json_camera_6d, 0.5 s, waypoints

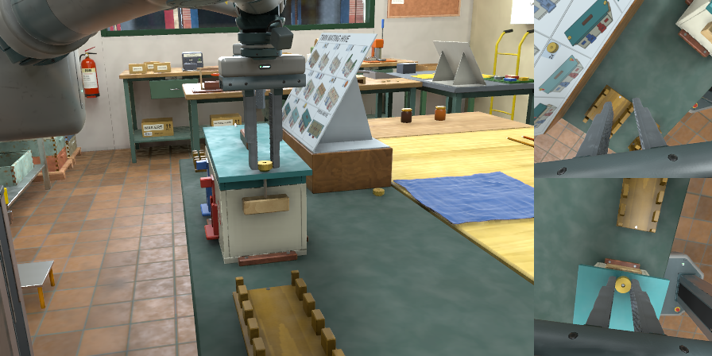R -5 -29 820, 2 96 30, -98 9 -20, 24. L -30 -199 1376, 3 96 29, -55 26 -79, 33. Base. Camera 393, -3 -96 -29
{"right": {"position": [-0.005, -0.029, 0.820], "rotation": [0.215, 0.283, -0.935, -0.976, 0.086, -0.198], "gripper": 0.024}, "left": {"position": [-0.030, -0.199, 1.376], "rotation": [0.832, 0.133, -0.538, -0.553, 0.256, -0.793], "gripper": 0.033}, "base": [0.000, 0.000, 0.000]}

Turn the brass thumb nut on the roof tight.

{"right": {"position": [-0.004, -0.027, 0.821], "rotation": [0.192, 0.285, -0.939, -0.981, 0.079, -0.177], "gripper": 0.036}, "left": {"position": [-0.030, -0.199, 1.376], "rotation": [0.832, 0.133, -0.538, -0.553, 0.256, -0.793], "gripper": 0.033}, "base": [0.000, 0.000, 0.000]}
